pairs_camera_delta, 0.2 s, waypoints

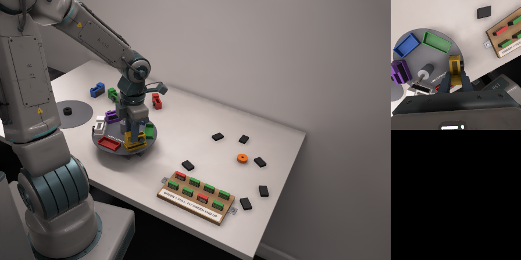R -188 15 1021, -12 80 58, 54 55 -64, 23. Camera 759, 8 -79 -61

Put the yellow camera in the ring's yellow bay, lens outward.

position x=-3 y=+9 z=+7 rotation rx=+1.0 ry=+1.1 rz=-1.2 grip=-9
